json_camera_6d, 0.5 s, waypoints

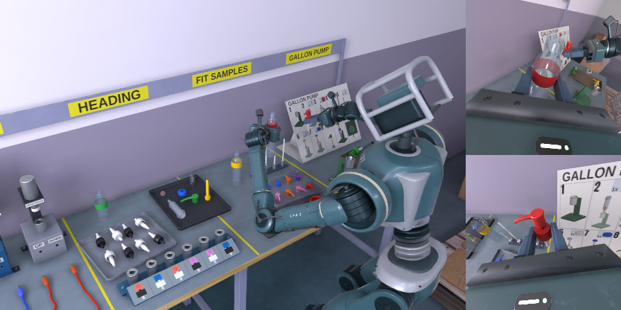R 334 -155 1846, -72 11 69, 60 -40 69, 30. L 158 -109 1689, 38 -25 89, 92 20 -33, 40. Base. Camera 1052, 0 -86 -51
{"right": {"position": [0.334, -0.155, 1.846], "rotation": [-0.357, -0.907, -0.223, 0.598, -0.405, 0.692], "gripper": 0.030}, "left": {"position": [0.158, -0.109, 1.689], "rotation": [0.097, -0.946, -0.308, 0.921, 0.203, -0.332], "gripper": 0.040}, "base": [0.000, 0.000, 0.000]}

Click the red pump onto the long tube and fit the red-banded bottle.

{"right": {"position": [0.336, -0.156, 1.846], "rotation": [-0.355, -0.908, -0.223, 0.598, -0.404, 0.693], "gripper": 0.000}, "left": {"position": [0.160, -0.109, 1.689], "rotation": [0.099, -0.946, -0.308, 0.921, 0.204, -0.331], "gripper": 0.031}, "base": [0.000, 0.017, 0.035]}
